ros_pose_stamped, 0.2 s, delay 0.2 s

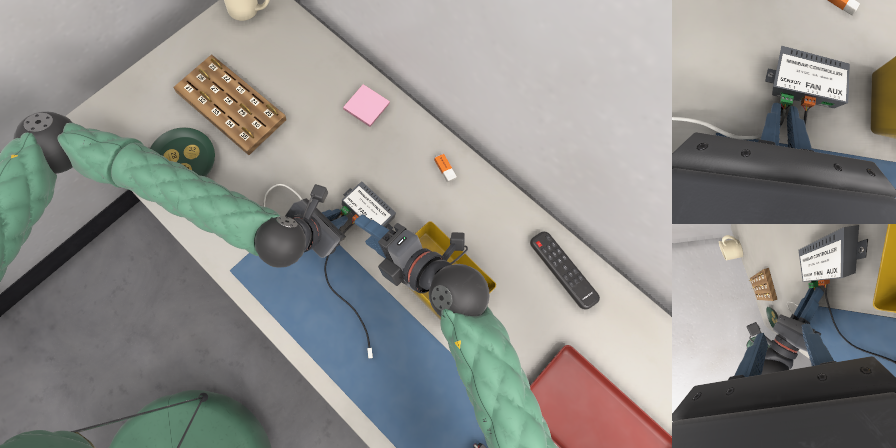R 749 -99 158, 12 86 -50, -7 -49 -87, 50. L 776 -11 20, 66 -10 -74, -15 -99 0, 11. Camera 507 -217 1012, 24 19 -95, 60 -80 -1
right_pose: {position: {x: 0.7494, y: -0.0989, z: 0.1580}, orientation: {x: -0.863, y: 0.062, z: -0.036, w: 0.500}}
right_gripper: {position: 0.0496}
left_pose: {position: {x: 0.7760, y: -0.0106, z: 0.0201}, orientation: {x: 0.931, y: -0.068, z: 0.357, w: 0.027}}
left_gripper: {position: 0.0112}

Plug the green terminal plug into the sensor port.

right_pose: {position: {x: 0.7489, y: -0.0986, z: 0.1582}, orientation: {x: -0.863, y: 0.062, z: -0.036, w: 0.499}}
left_pose: {position: {x: 0.7835, y: -0.0113, z: 0.0195}, orientation: {x: 0.931, y: -0.068, z: 0.357, w: 0.027}}
left_gripper: {position: 0.0111}
